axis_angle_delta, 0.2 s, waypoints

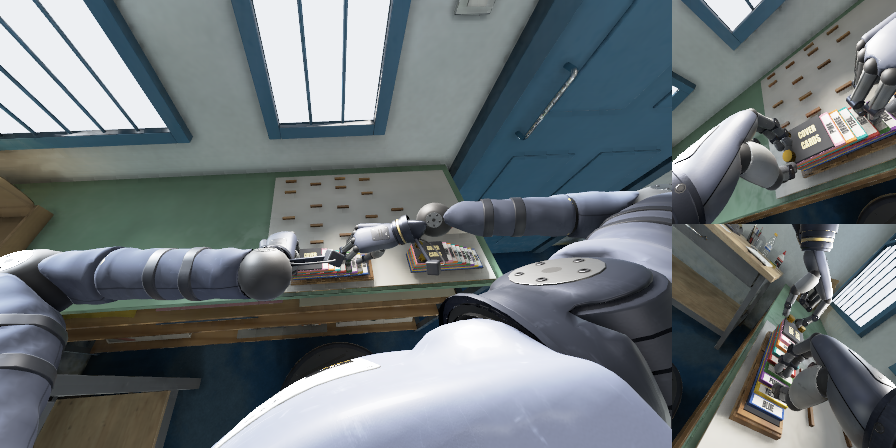R 336 -173 63, 12 32 -94, 31 89 34, 15, tips 15 32 124, 24 61 125, 6 62 125, -10 40 66, -21 39 59. L 370 -26 105, 1 -1 -100, -97 22 -1, 24, tips 15 -27 124, 24 -66 125, 6 -66 125, -10 -40 66, -22 -39 59. Base. Head -23 55. Camera 115 -29 597, 53 -22 -82, -39 -92 0

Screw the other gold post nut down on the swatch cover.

right position: 0.0 0.1 -0.4; rotation: -0.64 0.76 0.13 0.5; gripper: 1.9; thumb: 0.0 -0.1 0.1; index: -0.1 0.0 0.0; middle: 0.1 0.8 0.3; ring: 0.0 0.0 0.0; little: 0.0 0.0 0.0
left position: 0.1 0.1 -0.2; rotation: 0.74 0.42 -0.52 0.3; gripper: 2.3; thumb: 0.0 -0.2 0.0; index: 0.0 0.2 0.0; middle: 0.0 0.2 0.0; ring: 0.0 0.0 0.0; little: 0.0 0.0 0.0
base: 0.0 0.0 0.0
head: 0.2 0.0
